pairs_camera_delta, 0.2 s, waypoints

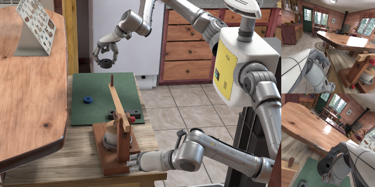R -161 -151 1839, -5 85 52, -100 -5 -1, 49, tips 13 19 134, 27 84 135, 7 84 135, -11 47 60. L 11 242 1426, -20 23 95, 98 -6 21, 58, tips 13 -14 134, 25 -88 135, 7 -88 135, -12 -89 131. Base. Camera 1163, 5 -85 -52

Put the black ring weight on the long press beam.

R: position x=+18 y=+3 z=-53 rotation rx=+0.1 ry=-0.4 rz=-0.3 grip=-15 thumb thumb_x=+3 thumb_y=+34 thumb_z=-10 index index_x=-3 index_y=-19 index_z=-4 middle middle_x=+0 middle_y=-17 middle_z=-5 ring ring_x=+0 ring_y=+0 ring_z=+0 | L: position x=+0 y=+0 z=+0 grip=+1 thumb thumb_x=+0 thumb_y=+0 thumb_z=+0 index index_x=+0 index_y=+0 index_z=+0 middle middle_x=+0 middle_y=+0 middle_z=+0 ring ring_x=+0 ring_y=+0 ring_z=+0 | base forward=+0 left=+0 turn_left=+0.0
